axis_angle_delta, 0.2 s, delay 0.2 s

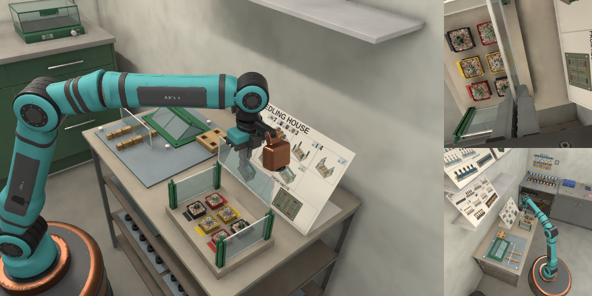R 569 -587 236, 0 0 -100, 98 -18 0, 2. Base. Camera -60 -1062 865, 60 54 -60, 69 -72 4

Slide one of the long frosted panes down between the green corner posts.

position: 0.0 0.0 -1.3; rotation: -0.25 -0.26 0.93 0.1; gripper: 0.0
